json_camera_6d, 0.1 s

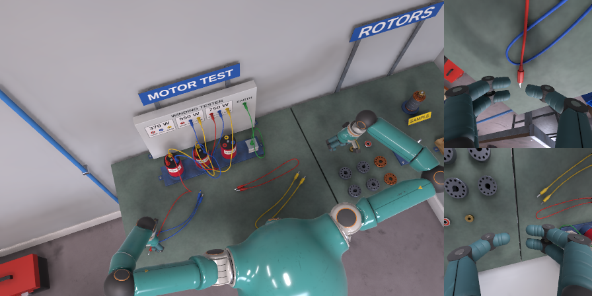R 479 -8 1477, -16 40 90, -95 20 -26, 23, tips 0 -20 129, 12 19 131, -12 19 130. L -308 421 1496, -12 56 82, 92 36 -12, 22, tips 0 20 130, 12 -19 131, -12 -19 131. Base. Camera 1548, -5 -43 -90
{"right": {"position": [0.479, -0.008, 1.477], "rotation": [0.283, 0.894, -0.347, -0.945, 0.198, -0.259], "gripper": 0.023, "thumb": [0.000, -0.020, 0.129], "index": [0.012, 0.019, 0.131], "middle": [-0.012, 0.019, 0.130]}, "left": {"position": [-0.308, 0.421, 1.496], "rotation": [0.365, -0.742, 0.562, 0.924, 0.364, -0.118], "gripper": 0.022, "thumb": [0.000, 0.020, 0.130], "index": [0.012, -0.019, 0.131], "middle": [-0.012, -0.019, 0.131]}, "base": [0.000, 0.000, 0.000]}

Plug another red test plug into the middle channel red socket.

{"right": {"position": [0.479, -0.008, 1.477], "rotation": [0.283, 0.894, -0.347, -0.945, 0.198, -0.259], "gripper": 0.023, "thumb": [0.000, -0.021, 0.129], "index": [0.012, 0.019, 0.131], "middle": [-0.012, 0.019, 0.130]}, "left": {"position": [-0.303, 0.418, 1.511], "rotation": [0.351, -0.747, 0.565, 0.930, 0.350, -0.114], "gripper": 0.022, "thumb": [0.000, 0.019, 0.130], "index": [0.012, -0.018, 0.131], "middle": [-0.012, -0.019, 0.131]}, "base": [0.000, 0.000, 0.000]}
